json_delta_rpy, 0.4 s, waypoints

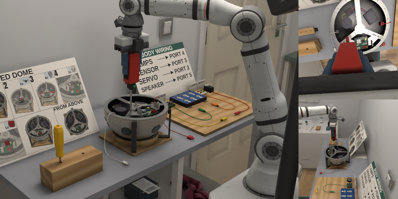R 499 230 295, 1 0 -100, -9 -100 0, 42. Base. Camera -587 1224 795, 65 -65 -38, -70 -72 3

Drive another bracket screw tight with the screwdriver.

{"arm": {"position": {"x": 0.3, "y": 0.9, "z": -6.2}, "rotation": {"roll": 0.1, "pitch": 0.5, "yaw": -0.8}, "grip": 0.29}, "base": {"forward": -0.3, "left": 0.1, "turn_left": 0.0}}
